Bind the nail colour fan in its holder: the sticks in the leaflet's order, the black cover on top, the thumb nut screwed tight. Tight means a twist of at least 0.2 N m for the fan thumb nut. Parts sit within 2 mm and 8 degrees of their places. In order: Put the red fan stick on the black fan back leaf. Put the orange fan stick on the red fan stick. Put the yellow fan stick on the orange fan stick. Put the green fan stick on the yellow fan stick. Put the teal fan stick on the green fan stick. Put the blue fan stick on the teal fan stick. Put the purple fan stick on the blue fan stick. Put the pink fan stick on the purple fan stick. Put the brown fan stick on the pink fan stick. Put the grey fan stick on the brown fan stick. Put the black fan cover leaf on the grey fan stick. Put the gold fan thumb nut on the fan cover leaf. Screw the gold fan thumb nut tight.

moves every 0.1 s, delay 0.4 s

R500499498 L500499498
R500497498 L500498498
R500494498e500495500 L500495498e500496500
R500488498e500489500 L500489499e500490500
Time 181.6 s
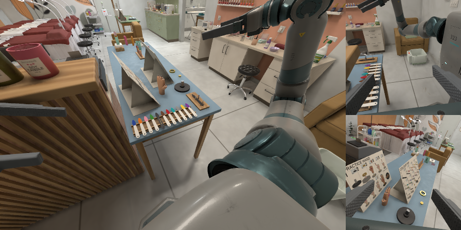C546 R543528393435534568569488572128e621582340 L437555287589535529534491406128e356600223

R500482498e500484500 L500483499e501484500
R500477498e500478500 L500477498e501478500
R499471498e501472500 L500472498e500473501
R499466498e502466500 L500466498e499469503
R500465498e502465500 L499466498e499468503
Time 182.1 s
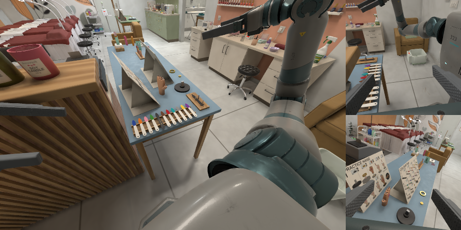C546 R543527393435534568569488572128e621579340 L437553287589535528534490406128e356598223

R500468498e501468500 L499468498e500470502
R500469499e501470500 L500469499e500471501
R500469499e500470500 L500470499e500471501
R500470498e500472500 L500471499e500472500
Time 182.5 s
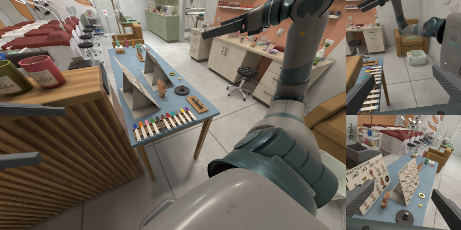C546 R547523396436534568569488571128e625575343 L440549291589535528533490406128e359594228

R500470498e500472500 L500471498e501473500
R500470498e500471500 L500471498e501472500
R499469498e500470500 L500470498e501472500
R499469498e500470500 L500470498e500471500
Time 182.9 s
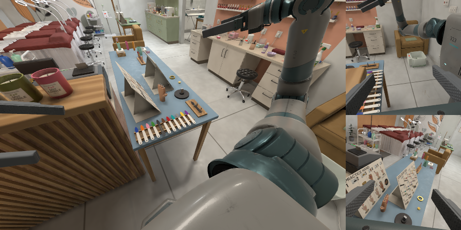C546 R541521394435535567568488572128e620573341 L436547288589535529534490406128e355592224

R500471498e500472500 L500471498e500472500
R500471498e500472500 L500471498e500472501
R500472498e500473500 L500472498e501474500
R500470498e500471500 L500471498e500472500
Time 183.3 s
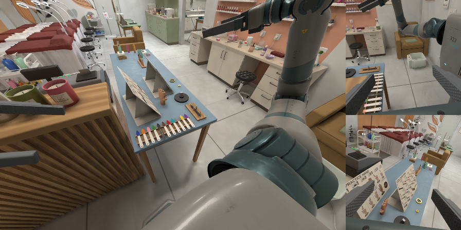C546 R538524396435535568568488572128e617576343 L432551289589535529534490406128e352596226

R500470498e500471500 L499471498e500472500
R500471498e500472500 L499472498e500473500
R500471498e500472500 L499472498e500473501
R500473498e500474500 L500474498e501475500
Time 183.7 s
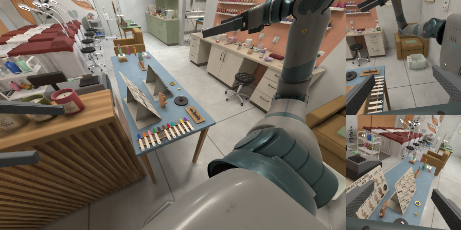C547 R539522396434535567568488573128e619573344 L435548288589535530535490407128e355593224

R500473498e500474500 L500473499e501474500
R499472498e500473500 L500472498e501473500
R499472498e499474500 L500473498e501474500
R499475498e498477500 L500476498e502476498
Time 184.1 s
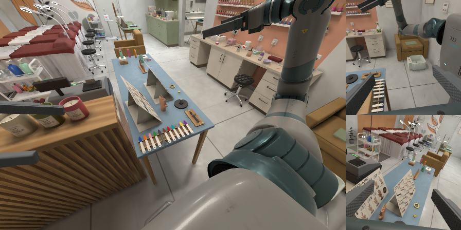C546 R541518399434535567568488573128e621570347 L436545291589535529535490407128e356590227

R500481498e498483500 L500482498e502481498
R500487498 L500488498
hold
hold
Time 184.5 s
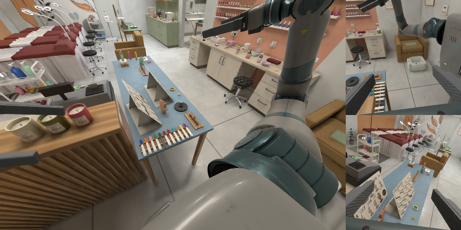C546 R546525393435534567568488572128e625577340 L441551286589535529534490407128e361596222

hold
hold
hold
hold
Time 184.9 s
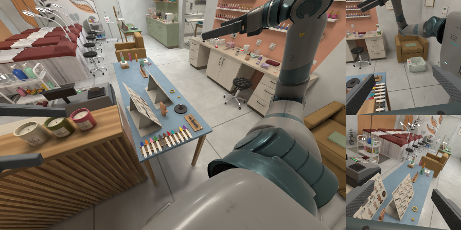C547 R540526395435534567568488572128e619579342 L435553288589535529534490407128e355598223

R497499497501499500500
R493500496501497500500
R487502496502495499500
R481503494502492499500
R474505493503489499500
R468506491504487500500e499506499
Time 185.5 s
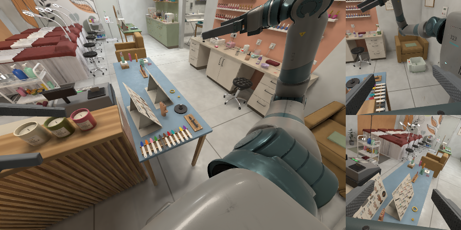C547 R540526395434534567568488572128e619579342 L435552288589535529534490407128e355598223

R462508488505484501500e497508499
R458509485506482502500e497510498
R454509482506480503500e497512499
R451509479507479504500e497512499
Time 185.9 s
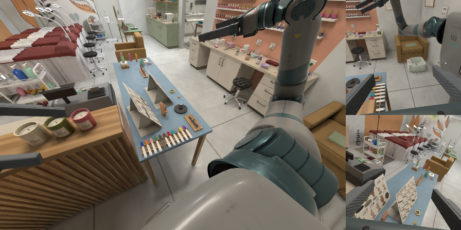C547 R534527393429533562561485578128e618580342 L435552288589535529534490407128e355598223

R449509476507478506500e496514499
R449508473507477509500e494516499
R450507471507477512500e493518498
R452505470506478515500e494519497
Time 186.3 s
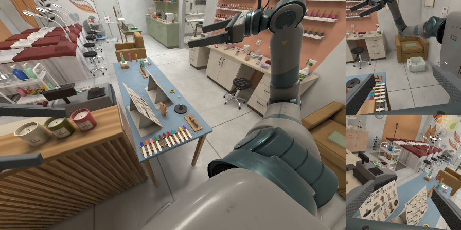C547 R520531389417529548545481587128e618584342 L435553288589535529534490407128e355598223

R455504471505480517500e493518497
R458502473504483519500e494520496
R463501477503486521500e493521495
R468501483501490523500e493522494
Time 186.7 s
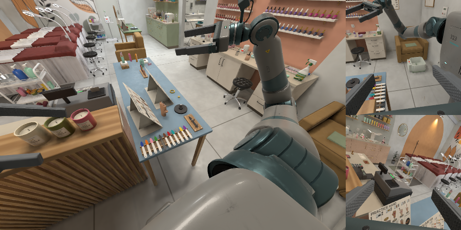C547 R503534382406517528524477594128e616589341 L435553288589535529534490407128e355598223

R473502490499494524500e494522493
R477505499496498524500e493523493
R481510508493503523500e492523493
R484519516490508521500e492523492
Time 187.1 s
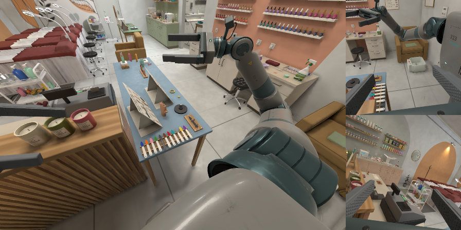C547 R490535374401496510510476597128e614595340 L435553288589535529534490407128e355598223

R486530523487511518500e493523491
R488542528484514514500
R490556533481517510500
R492569533479520506500e494519489
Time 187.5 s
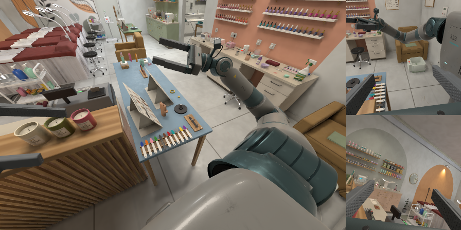C547 R482537374405471509514484598128e612602337 L435553288589535529534490407128e355598223

R494581531478521501500e495518489
R497592527477522496500e496516489
R500602521477522491500e496515490
R504609513477521487500e497514490
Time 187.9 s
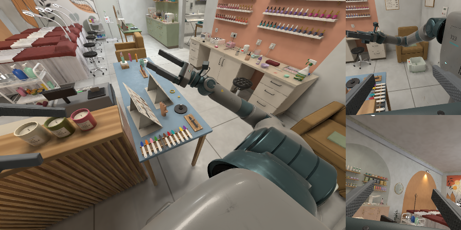C547 R478551384413459529530505595128e610609333 L435553288589535529534490407128e355598223

R508614504477520484500 L500499499
R512615494478518481500
R515614485479516479500
R519610477480514477500
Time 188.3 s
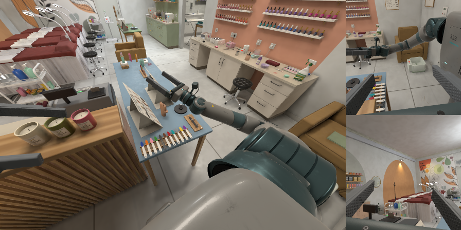C547 R477581393423473558552525581128e609615329 L435553288589535529534490407128e355598223

R522604470481512476500
R525597465482510475500
R526588461483508476500e497507493
R527578459485506477500e497506494
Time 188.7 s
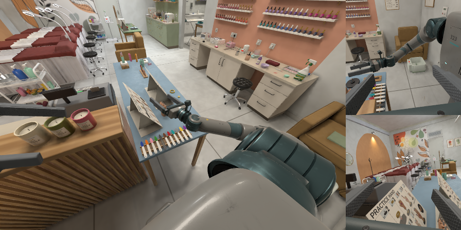C547 R481618391434504575573530562128e608620325 L435552288589535529534490407128e355598223

R526568459486504479500
R525559461488503480500
R523549465489502482500
R521539469491501485500
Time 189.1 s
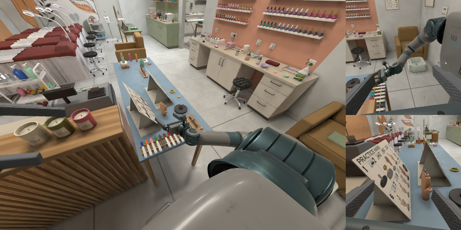C547 R488649381448534578585520548128e608623321 L435552288589535529534490407128e355598223

R518530474493500488500
R513522480495500491500
R509513487
R504506493498500497500
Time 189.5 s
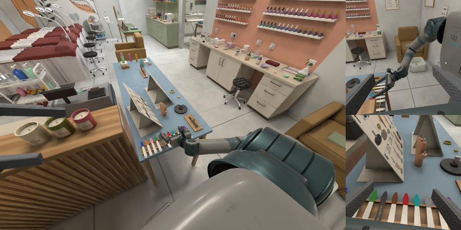C547 R496669369460554574590507543128e608625319 L435553288589535529534490407128e355598223

R502502497
hold
hold
hold
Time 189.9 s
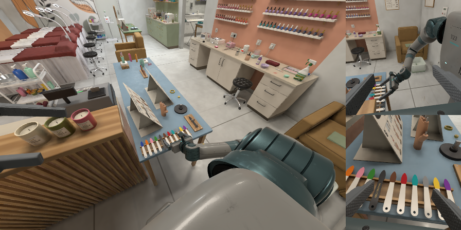C547 R500676363466561571590500543128e608626318 L435553288589535529534490407128e355598223

hold
hold
R501498499
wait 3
R500503499500500500460
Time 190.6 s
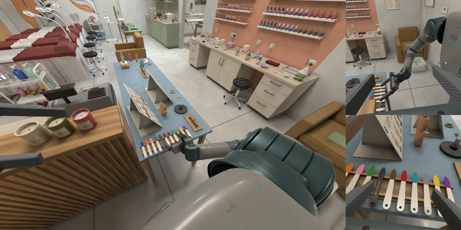C547 R500676363466562570590500543128e608626318 L435553288589535529534490407128e355598223

R500507499500500500460
R500511499500501500460
R500512499500501500460
R500512500500500500460
R501512500500500500468
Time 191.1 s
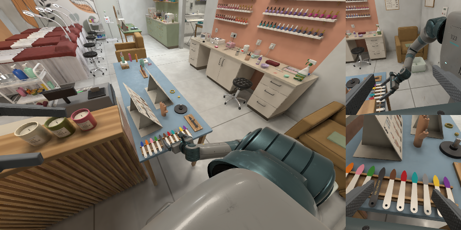C547 R501677363466562570590500543110e608626318 L435553288589535529534490407128e355598223

R501512500
R501512500
R500512500
R500512500
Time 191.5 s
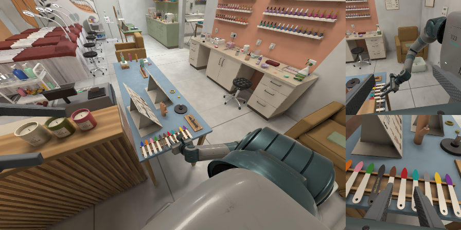C547 R500681363467562571590500543032e607627316 L435553288589535529534490407128e355598223

R500514499
R501515499
hold
R501506499
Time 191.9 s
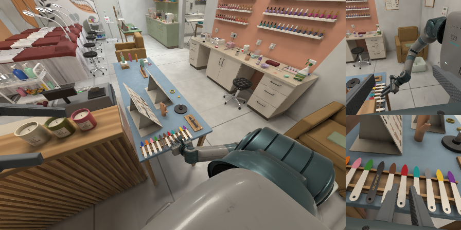C547 R500685363467563571590500543025e607628315 L435553288589535529534490407128e355598223

hold
R500500499501500500489
hold
hold
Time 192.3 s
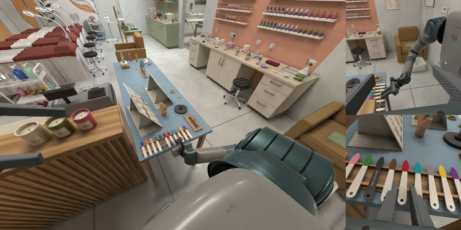C547 R501689363467563571590500543025e606629314 L435553288589535529534490407128e355598223

hold
R501499499500500500494
hold
hold
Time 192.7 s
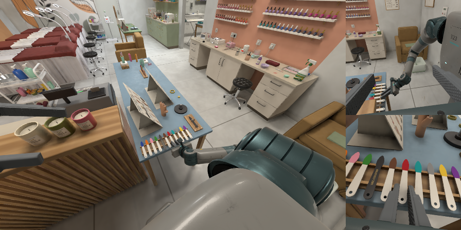C547 R500690363467562571590500543018e606630314 L435553288589535529534490407128e355598223

R500487500
R501475501
R508464507
R517461514
R530470525
R539482534
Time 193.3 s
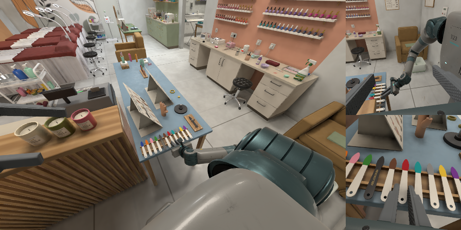C547 R501687363467562571590500543018e607629315 L435553288589535529534490407128e355598223

R546493540
R549497543
R550498544
R549498544
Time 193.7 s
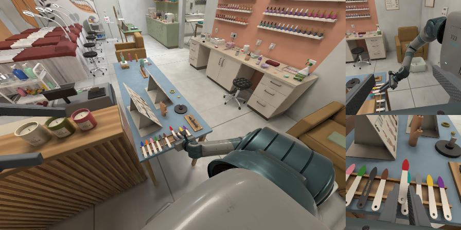C547 R508677370467562571590500543018e614617321 L435553288589535529534490407128e356598223

R548498545500501500500
R546498547
R545498548
R541497548
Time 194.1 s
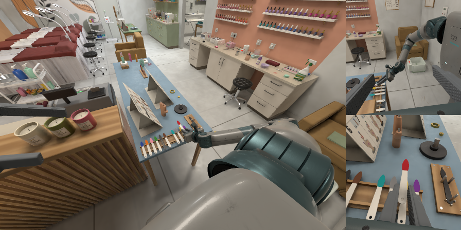C547 R524677384466562571590500543018e623599327 L435553288589535529534490407128e355598223

R535497541
R526498531500501500500
R517498519
hold
